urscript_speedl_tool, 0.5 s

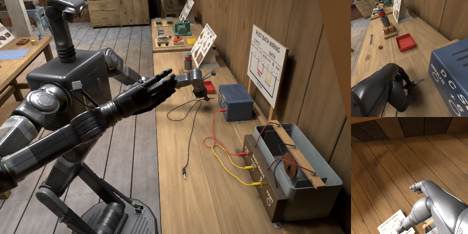R -70 317 688, 49 -9 87, 77 -43 -48, 96, tips 15 -12 123, 21 106 124, 4 106 125, -13 107 122, -28 104 102. L 166 796 1394, 38 92 -12, 13 -18 -98, 2, tips 19 -34 106, 18 -57 108, 7 -46 62, -10 -43 55, -22 -42 51. Base. Camera 840, -2 55 84, 100 3 0

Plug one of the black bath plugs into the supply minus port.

speedl(in_tool([0.000, 0.000, 0.000, 0.00, 0.00, 0.00]), a=5) # right
rq_move(0) # right
set_thumb([0.000, 0.000, 0.000]) # right
set_index([0.000, 0.000, 0.000]) # right
set_middle([0.000, 0.000, 0.000]) # right
set_ring([0.000, 0.000, 0.000]) # right
set_little([0.000, 0.000, 0.000]) # right
speedl(in_tool([0.039, 0.006, 0.018, -0.02, 0.00, 0.07]), a=5) # left
rq_move(255) # left
set_thumb([0.000, 0.000, 0.000]) # left
set_index([0.000, 0.000, 0.000]) # left
set_middle([0.000, 0.000, 0.003]) # left
set_ring([0.000, 0.000, 0.000]) # left
set_little([0.000, 0.000, 0.000]) # left
set_base([0.000, 0.000, 0.000])
